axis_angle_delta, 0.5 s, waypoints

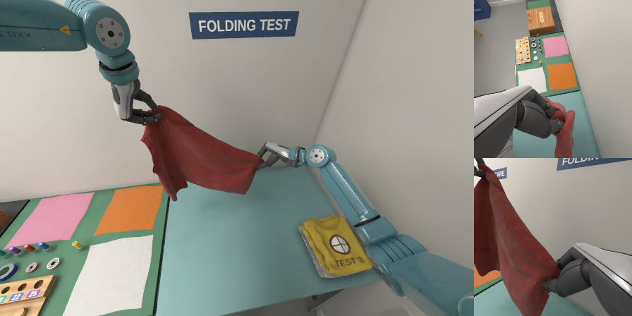R 554 -168 316, 10 63 -77, 95 17 27, 0, tips 14 39 125, 22 49 125, 4 48 126. L 572 122 534, 50 -50 -70, 23 -71 67, 0, tips 20 -39 125, 22 -51 126, 5 -39 121. Base. Head -10 42. Camera 103 -15 772, 73 -13 -67, -18 -98 0

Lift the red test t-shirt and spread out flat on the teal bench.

right position: 3.1 -3.3 4.8; rotation: -0.53 -0.63 -0.57 10.9; gripper: 0.0; thumb: 0.6 4.0 -2.2; index: -0.5 -2.7 -1.6; middle: 0.1 -1.5 -0.9
left position: 2.5 1.0 -2.5; rotation: -0.75 -0.27 0.60 7.8; thumb: 0.1 -4.0 -2.3; index: -0.4 3.0 -1.6; middle: 0.0 0.5 -0.3
